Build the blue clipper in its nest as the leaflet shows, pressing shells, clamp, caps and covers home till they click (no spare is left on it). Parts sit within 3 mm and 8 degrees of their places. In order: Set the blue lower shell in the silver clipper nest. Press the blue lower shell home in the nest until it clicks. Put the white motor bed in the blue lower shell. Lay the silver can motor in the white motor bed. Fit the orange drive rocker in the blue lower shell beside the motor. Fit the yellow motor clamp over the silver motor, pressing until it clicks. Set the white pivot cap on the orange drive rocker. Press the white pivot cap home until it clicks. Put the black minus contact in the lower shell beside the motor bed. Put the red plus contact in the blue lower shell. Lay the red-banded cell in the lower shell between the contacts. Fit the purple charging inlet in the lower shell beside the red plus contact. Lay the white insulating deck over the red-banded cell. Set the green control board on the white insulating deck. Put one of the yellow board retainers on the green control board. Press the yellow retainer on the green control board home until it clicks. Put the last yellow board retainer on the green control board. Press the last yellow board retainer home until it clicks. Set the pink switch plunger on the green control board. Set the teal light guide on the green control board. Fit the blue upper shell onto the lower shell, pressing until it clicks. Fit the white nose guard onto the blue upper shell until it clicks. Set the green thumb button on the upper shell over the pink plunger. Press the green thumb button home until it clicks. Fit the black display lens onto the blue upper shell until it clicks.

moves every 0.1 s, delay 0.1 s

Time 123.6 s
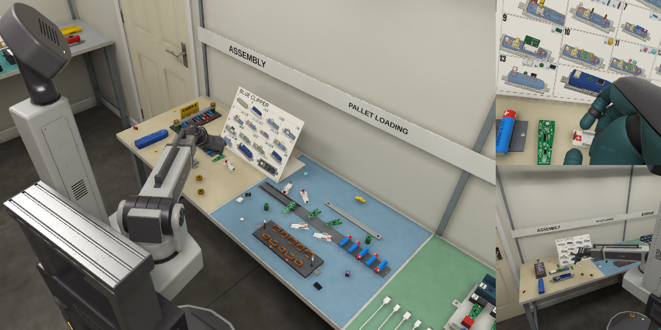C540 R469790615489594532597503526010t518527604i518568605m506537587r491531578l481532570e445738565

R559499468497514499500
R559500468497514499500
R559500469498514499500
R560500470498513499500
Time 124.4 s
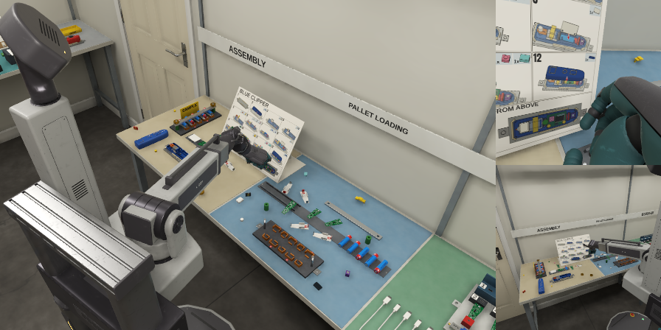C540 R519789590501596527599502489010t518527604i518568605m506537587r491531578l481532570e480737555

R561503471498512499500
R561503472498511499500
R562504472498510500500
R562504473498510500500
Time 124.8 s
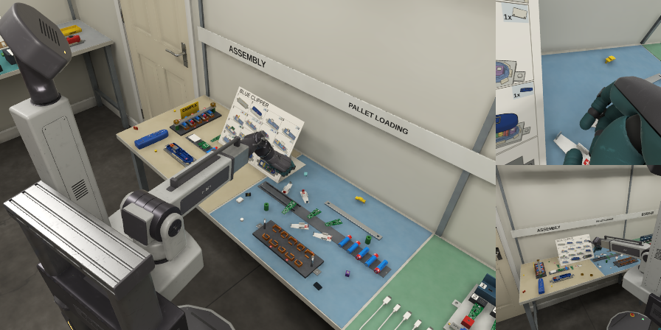C540 R541790580505597525597502475010t518527604i518568605m506537587r491531578l481532570e494738552

R562504473498511499500
R562504473497510499500
R562505473497510500500
R562505473498510500500
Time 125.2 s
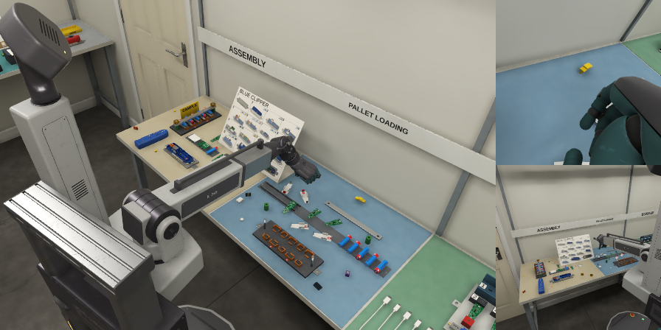C540 R570792568508598520591501460010t518527604i518568605m506537587r491531578l481532570e522740549

R562505474498510500500
R562505474498509500500
R562506474498509500500
R558505475498509500500
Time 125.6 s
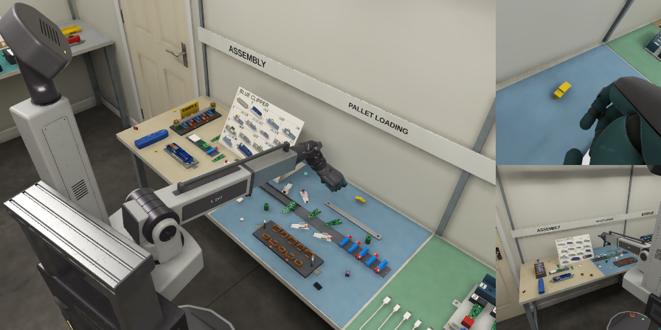C540 R596795557509598517585501448010t518527604i518568605m506537587r491531578l481532570e547742546

R552505478498508500500
R540504484499506500500
R526503490499504499500
R513501495
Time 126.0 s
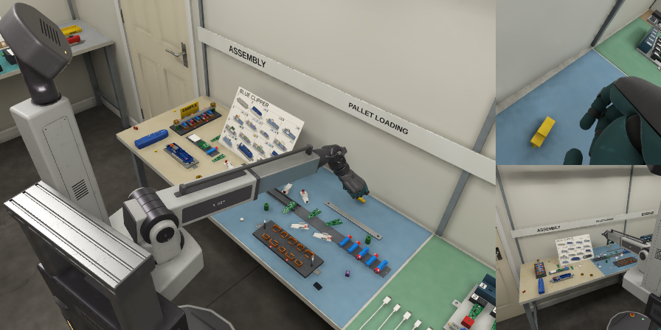C540 R614796550510598514580500440010t518527604i518568605m506537587r491531578l481532570e564743544

R504501499500501500500
R501500500
hold
R501501501500500499500
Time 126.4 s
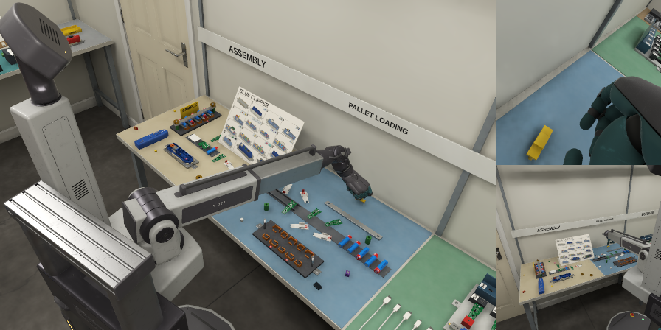C540 R615796550510598514580500439010t518527604i518568605m506537587r491531578l481532570e565743544

R503507504502500498500
R507514507505501496500
R512520511508501493500
R514522513510501492500
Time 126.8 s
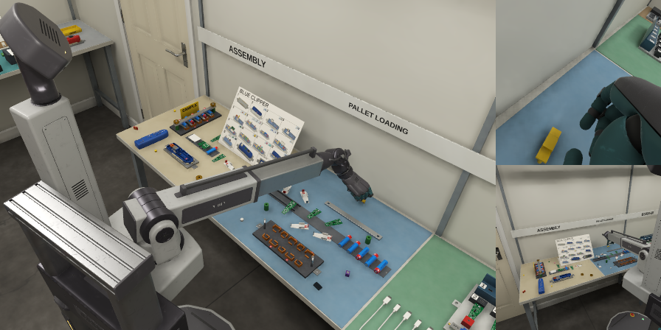C540 R618802553516597520579500439010t518527604i518568605m506537587r491531578l481532570e565749544

R511520510507501494500
R505517504503501497500t500502500i500499500
R501510501m500499499r500500499l501500500
Rm500499497r500499497l501500498
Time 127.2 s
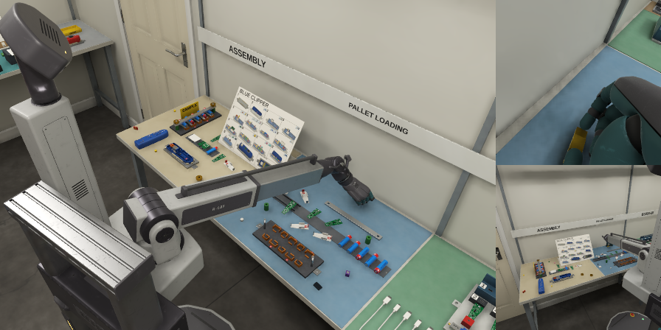C540 R621808556521594526578500438008t518529604i518567605m506537587r491531578l481532570e566757544

Rt499500500m500500501r501500500l501500501
Rt500501500i500499500m500500499r500500499l501500500
Rt500500501m500500502r500501501l500501502
Rt501500500
Rt500501499i500498499m500500499r500500498l501500500
Rt500501500i500499500m500501500r500499500l501500501
Rt500501500m499500500l501500500
Rt500501500i500499500m500499499r500499498l501500499
Ri500500501m500500501r500500499l500500501
Ri500498499m500500499r500500498l500500499
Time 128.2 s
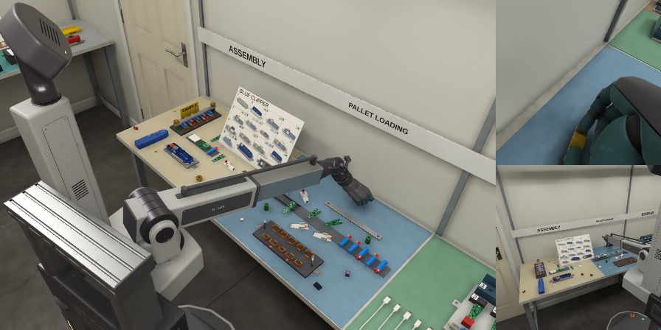C540 R621809556521594526578500438005t518531604i518565605m506536586r491531578l482532569e566757544

Ri500499500m500501501r500501501l500501501
Rt500504500i501496499
Ri501496499
Rt500504500i501495499
Ri500496499
Rt500498500i500499500
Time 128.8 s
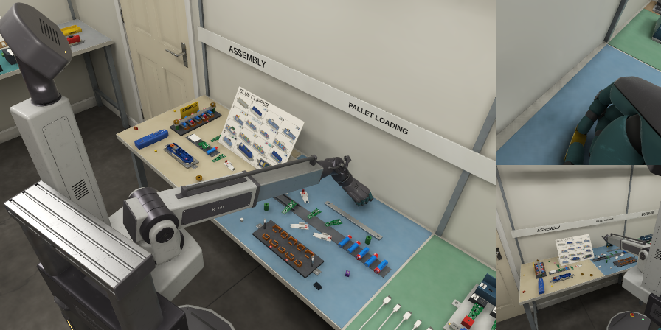C540 R621808556521594526578500438000t518534604i519561604m506536586r491532578l482533570e566757544

Rt500499499i500499499m500499498r500499497l501499499
Rt500501499i500498499m500498497r500499496l501499498
Rm500498496r500499496l501499497
Rr500499496
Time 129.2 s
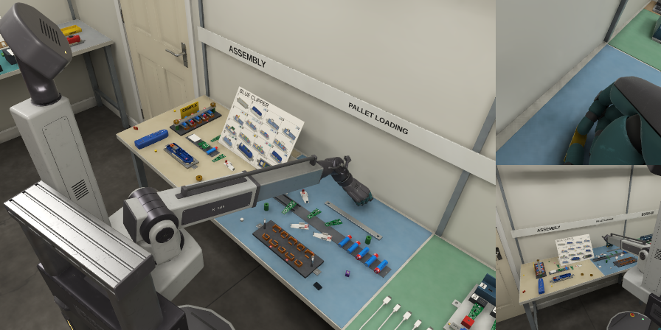C540 R621809556521594526578500438000t518533604i519560604m507535584r492531576l482532568e566757544

hold
Rm500500499l501500499
Rm500500499
hold
R500501500
hold
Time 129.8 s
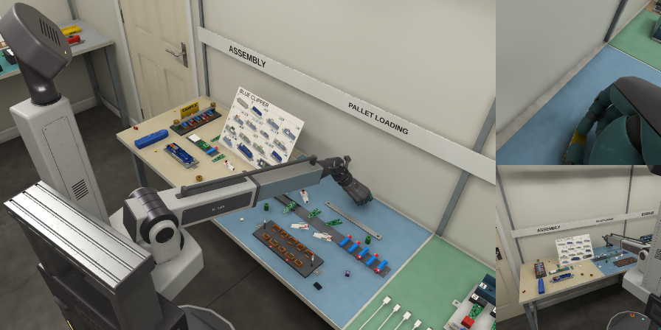C540 R621808556521594526578500438000t518534604i519560604m507535582r492530574l482531566e566757544

hold
R500501501
hold
hold
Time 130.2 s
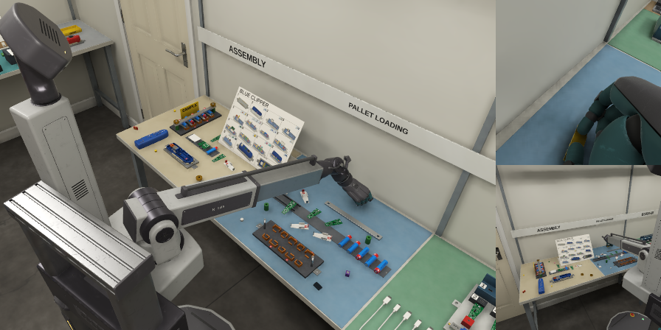C540 R621809556521594526578500438000t518534604i519560604m507535582r492530574l482531566e566757544

R500492500
R497482501
R487474504
R474471509500499500500
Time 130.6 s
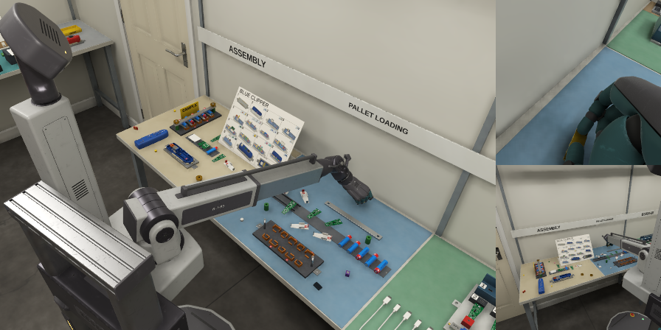C540 R619804556521594526578500438000t518534604i519560604m507535582r492530574l482531566e563751545

R457472514500498500500
R445474517500498500500
R438479519
R436484521500499500500
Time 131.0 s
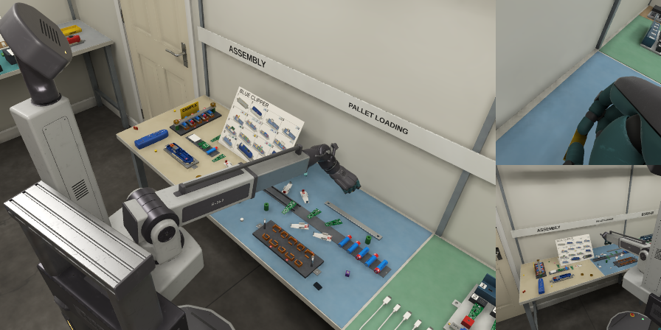C540 R600792561521594527580500439000t518534604i519560604m507535582r492530574l482531566e543742548

R434493522
R433501522500501501500
R434504522500502501500
R435503523
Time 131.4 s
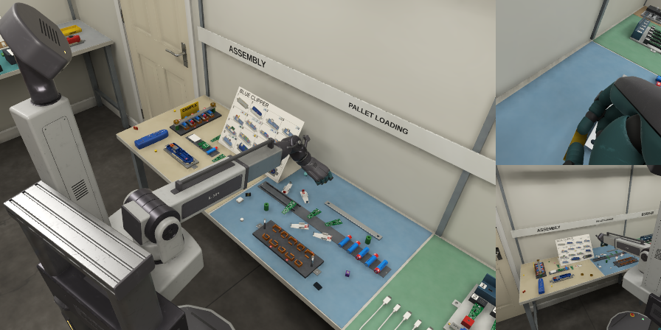C540 R572790569522594527579499439000t518534604i519560604m507535582r492530574l482531566e517740553

R438501522500501501500
R445500519
R459501514
R474503509
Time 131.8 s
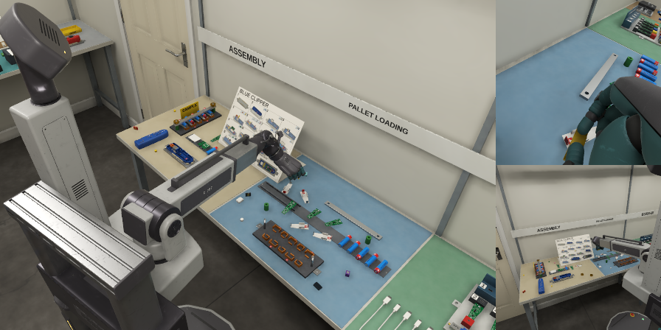C540 R547790577522594527578499438000t518534604i519560604m507535582r492530574l482531566e497740558

R488503505
hold
R501500500
hold
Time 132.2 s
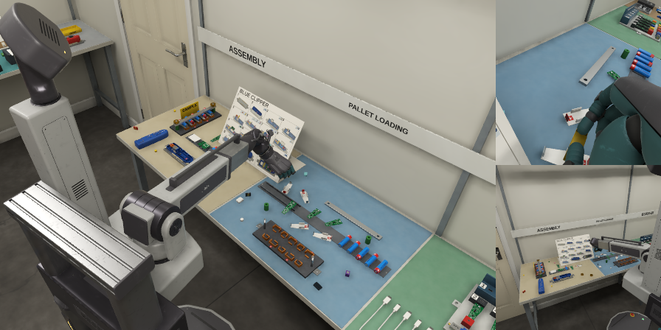C540 R542790579522594527578500438000t518534604i519560604m507535582r492530574l482531566e494740559

hold
hold
B499502500
B498509500
B496518500
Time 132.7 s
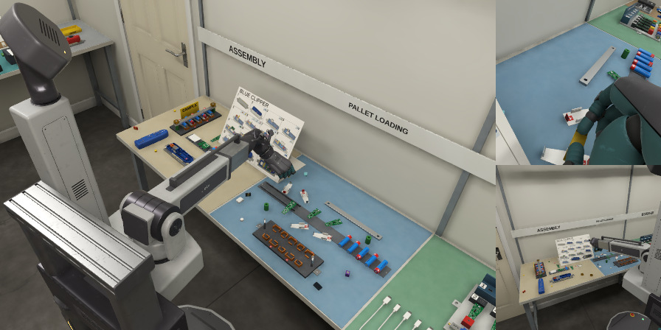C540 R541790579521594527578500438000t518534604i519560604m507535582r492530574l482531566e493740560

B493528500
B490536500
B488544499
B487549499
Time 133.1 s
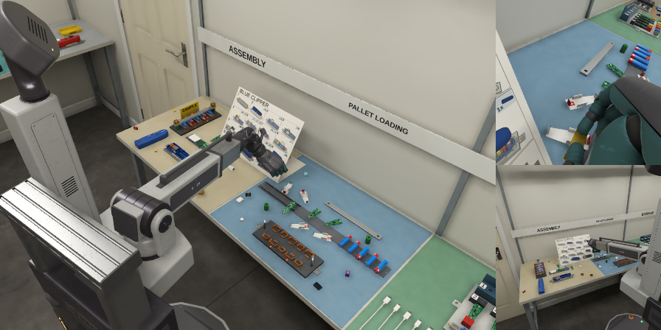C540 R529790583521594527578500438000t518534604i519560604m507535582r492530574l482531566e479740565

B486553500
B486555500
B486556500
B486555499
